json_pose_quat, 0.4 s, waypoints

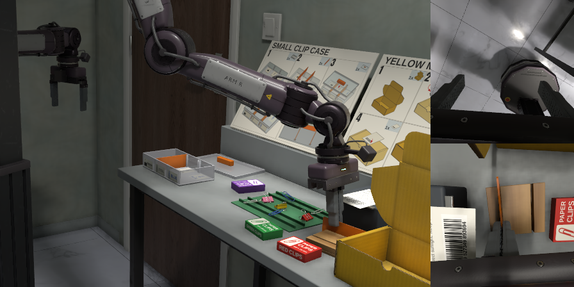R 186 -692 845, -5 -14 -99, -95 30 0, 2. L 432 278 932, 0 0 -100, 0 -100 0, 110. Base. Camera -912 -1031 1274, 84 48 -24, 50 -86 4
{"right": {"position": [0.186, -0.692, 0.845], "rotation": [0.062, 0.591, -0.803, 0.044], "gripper": 0.002}, "left": {"position": [0.432, 0.278, 0.932], "rotation": [0.000, -1.000, 0.000, 0.001], "gripper": 0.110}, "base": [0.000, 0.000, 0.000]}

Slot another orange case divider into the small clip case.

{"right": {"position": [0.186, -0.693, 0.866], "gripper": 0.000}}
